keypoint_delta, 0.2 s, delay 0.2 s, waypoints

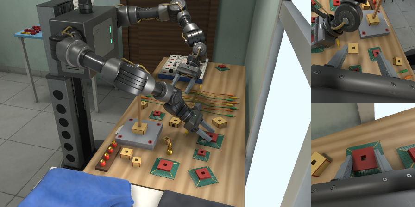R 248 736 978, 77 56 -30, -36 0 -93, 54. L 120 603 1165, -48 67 -57, -76 0 65, 72. Base. Camera 762, 0 51 86, 100 -1 0

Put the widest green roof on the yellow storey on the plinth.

R499471500497500491504501509 L499500499501501500501502501 B500500499
